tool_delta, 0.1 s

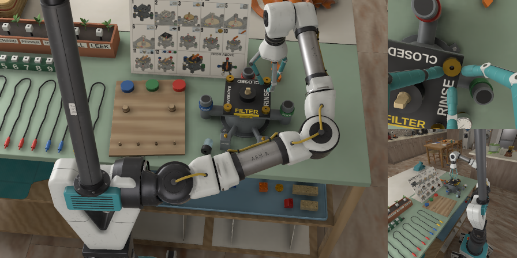R 211 1274 1067, 0 100 1, 91 0 -41, 28, tips 0 -20 199, 19 11 200, -18 10 200. Base. Camera 1411, -2 82 57, 100 2 0

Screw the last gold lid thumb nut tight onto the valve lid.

R524498501500500500499t500500500i498500500m500500500 B500500500
